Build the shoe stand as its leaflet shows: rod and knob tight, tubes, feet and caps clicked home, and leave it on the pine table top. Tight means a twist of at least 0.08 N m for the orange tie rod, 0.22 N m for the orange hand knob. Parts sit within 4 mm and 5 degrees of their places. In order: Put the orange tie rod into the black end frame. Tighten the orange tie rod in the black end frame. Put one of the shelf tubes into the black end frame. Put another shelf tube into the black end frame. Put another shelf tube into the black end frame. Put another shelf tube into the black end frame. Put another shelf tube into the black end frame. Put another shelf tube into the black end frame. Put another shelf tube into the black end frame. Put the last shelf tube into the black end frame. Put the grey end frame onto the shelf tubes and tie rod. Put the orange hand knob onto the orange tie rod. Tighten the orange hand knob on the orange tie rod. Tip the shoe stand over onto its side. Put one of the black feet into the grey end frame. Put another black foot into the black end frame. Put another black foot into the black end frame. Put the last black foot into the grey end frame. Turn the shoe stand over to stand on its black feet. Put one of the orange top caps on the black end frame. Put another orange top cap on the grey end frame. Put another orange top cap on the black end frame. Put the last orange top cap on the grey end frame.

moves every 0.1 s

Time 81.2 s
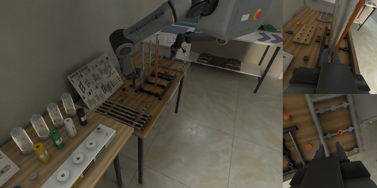C538 R578682628485593533556481580040e652606554 L505673533540550576588500453015e479573438

L500511500
L500512499
L500513497
L500513495498500501500
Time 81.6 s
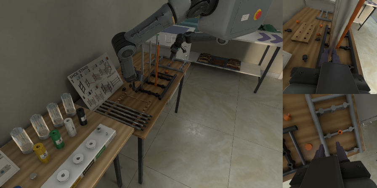C538 R578682628485593533556481580040e652606554 L505678533540550577589500453015e481576439

L501513493496500501500
L501513492495500501500
hold
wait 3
L500507496498500501500
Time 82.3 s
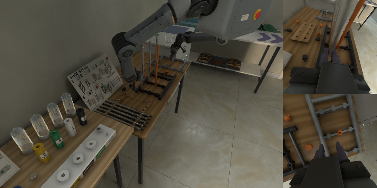C538 R578682628485593533556481580040e652606554 L505678533540550577589500453015e481577439

L500501499499500500515
L499500500500500500500
hold
hold
